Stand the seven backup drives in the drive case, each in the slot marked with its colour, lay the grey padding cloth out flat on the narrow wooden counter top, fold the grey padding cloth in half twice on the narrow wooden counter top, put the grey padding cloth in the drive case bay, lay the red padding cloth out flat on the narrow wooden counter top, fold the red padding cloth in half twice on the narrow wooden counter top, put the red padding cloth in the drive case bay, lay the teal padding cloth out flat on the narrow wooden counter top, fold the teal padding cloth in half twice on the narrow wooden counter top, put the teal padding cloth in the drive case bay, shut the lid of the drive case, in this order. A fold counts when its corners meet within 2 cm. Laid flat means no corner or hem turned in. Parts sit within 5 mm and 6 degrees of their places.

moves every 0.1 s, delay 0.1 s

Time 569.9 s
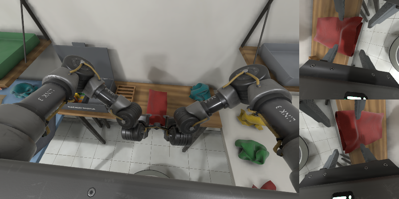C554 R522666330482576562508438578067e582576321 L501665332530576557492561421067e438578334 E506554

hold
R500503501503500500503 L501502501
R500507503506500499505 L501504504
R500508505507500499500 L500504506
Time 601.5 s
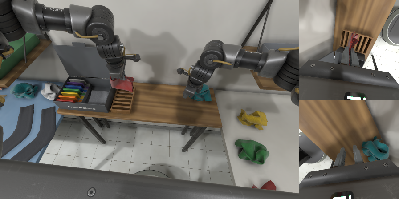C554 R551641361495598521547484587024e605557318 L467616369503596527490527404004e410529333 E506554

L466499512502500500500
L467500512
L467500512502500500500
L467501512
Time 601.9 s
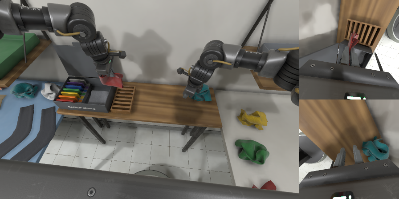C554 R551641361495598521547484587024e605557318 L452615374504596529490529405004e399529329 E506554

L467501512502499500500
L467501512
L468501512502500500500
L469501512
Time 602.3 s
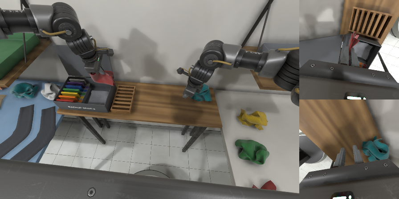C554 R551641361495598521547484587024e605557318 L439616379504595531491531406004e389531324 E506554

L472503510502500500500
L477505509
L484508507
L491511505
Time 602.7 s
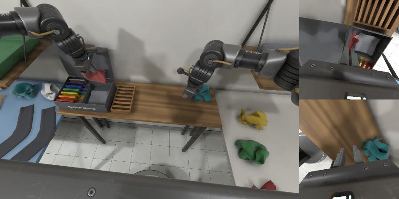C554 R551641361495598521547484587024e605557318 L427617383504594533491534406004e383533320 E506554

L496513504
L499512503
L500510502
L500507501
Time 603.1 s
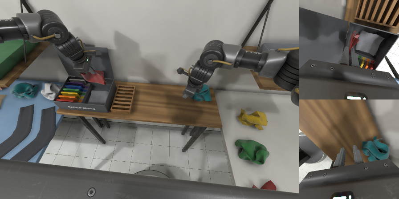C554 R551641361495598521547484587024e605557318 L425622385504594533491534406004e382536321 E506554

L500505501
hold
hold
hold
